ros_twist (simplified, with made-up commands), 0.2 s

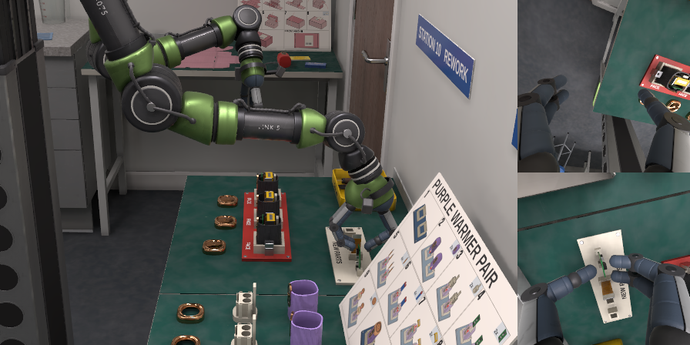R 603 -200 56, -12 -9 -99, -99 11 11, 16, tips 0 -18 129, 12 16 130, -12 16 130. L 394 297 152, 4 -2 -100, 21 -98 3, 101, tips 0 60 146, 12 -59 147, -12 -58 146. Base. Camera 410 -1378 706, 0 92 -39, 100 1 1

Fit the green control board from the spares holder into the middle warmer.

right_twist: {linear: {x: -0.001, y: 0.000, z: -0.019}, angular: {x: 0.00, y: 0.00, z: 0.00}}
right_gripper: {position: 0.017}
right_thumb: {thumb_x: 0.000, thumb_y: 0.000, thumb_z: 0.000}
right_index: {index_x: 0.000, index_y: 0.000, index_z: 0.000}
right_middle: {middle_x: 0.000, middle_y: 0.000, middle_z: 0.000}
left_twist: {linear: {x: 0.000, y: 0.000, z: 0.000}, angular: {x: 0.00, y: 0.00, z: 0.00}}
left_gripper: {position: 0.080}
left_thumb: {thumb_x: 0.000, thumb_y: -0.037, thumb_z: 0.001}
left_index: {index_x: 0.000, index_y: 0.037, index_z: 0.001}
left_middle: {middle_x: 0.000, middle_y: 0.040, middle_z: 0.001}
cmd_vel: {linear: {x: 0.000, y: 0.000}, angular: {z: 0.00}}
